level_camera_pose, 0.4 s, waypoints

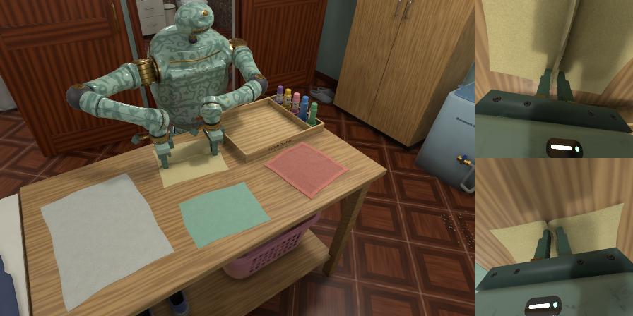R -284 782 893, 0 100 1, -40 -1 92, 14. L -95 782 976, 0 100 0, -41 0 91, 14. Base. Camera 795, 0 64 77, 100 0 0
R429695473500600501460499592014 L476695494500600500459500591014 B500500500

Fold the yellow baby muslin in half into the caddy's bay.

R429696473500600501459499591007 L477696494501600500459500591007
